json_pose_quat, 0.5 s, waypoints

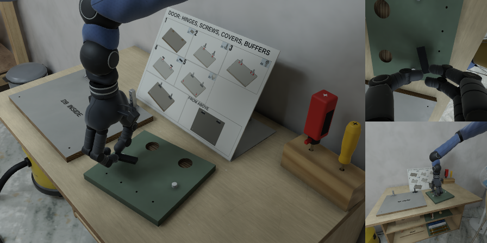R 528 -192 57, 0 1 -100, -96 27 0, 6, tips 0 -18 159, 15 15 160, -15 8 159. Base. Camera -70 -589 662, 76 28 -59, 33 -94 -1
{"arm": {"position": [0.528, -0.192, 0.057], "rotation": [0.002, -0.605, 0.796, 0.004], "gripper": 0.006, "thumb": [0.000, -0.018, 0.159], "index": [0.015, 0.015, 0.160], "middle": [-0.015, 0.008, 0.159]}, "base": [0.000, 0.000, 0.000]}

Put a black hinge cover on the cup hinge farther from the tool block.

{"arm": {"position": [0.665, -0.067, 0.077], "rotation": [0.003, -0.525, 0.851, 0.003], "gripper": 0.000, "thumb": [0.000, -0.015, 0.157], "index": [0.015, 0.011, 0.159], "middle": [-0.015, 0.009, 0.159]}}
